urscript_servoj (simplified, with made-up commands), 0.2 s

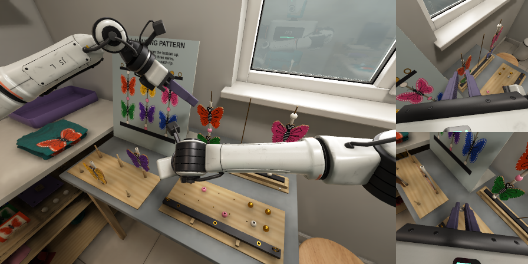R joints 90 -3 -101 91 -128 63 73, 487 181 828, 51 35 -78, 56 -83 0, 16. L joints 91 52 -71 92 -83 66 -8, 604 169 1024, 47 -52 -71, -75 -67 0, 23. Torso joints 270. Base. Camera 154 23 1253, 77 21 -60, 26 -96 0
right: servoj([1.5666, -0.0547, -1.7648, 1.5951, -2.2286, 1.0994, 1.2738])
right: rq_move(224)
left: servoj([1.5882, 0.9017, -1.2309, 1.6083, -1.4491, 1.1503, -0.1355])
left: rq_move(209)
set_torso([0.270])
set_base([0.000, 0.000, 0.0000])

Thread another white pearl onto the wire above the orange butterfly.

right: servoj([1.6384, -0.0354, -1.6887, 1.5732, -2.1251, 1.1440, 1.2041])
right: rq_move(254)
left: servoj([1.5380, 1.0466, -1.2178, 1.7331, -1.4393, 1.1245, -0.1236])
set_base([0.000, 0.000, 0.0002])
